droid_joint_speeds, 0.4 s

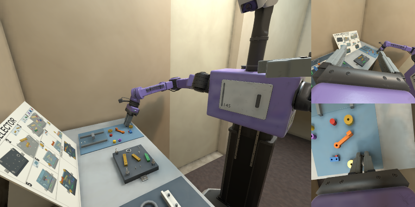R joints 113 114 61 114 -87 -73 -145, 413 -552 19, 43 -8 -90, -18 -98 0, 11. L joints 149 84 56 126 -11 -37 141, 446 145 402, 39 -92 -9, -92 -39 -3, 94. Torso joints 714. Base. Camera 822 230 429, -61 -73 -31, -76 65 -2

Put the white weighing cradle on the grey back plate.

[-0.02, -0.06, 0.28, 0.15, 0.13, -0.39, 0.48, 1.00, 0.00, 0.00, 0.00, 0.00, 0.00, 0.00, 0.00, 0.00, 0.000, 0.000, 0.000, 0.000]
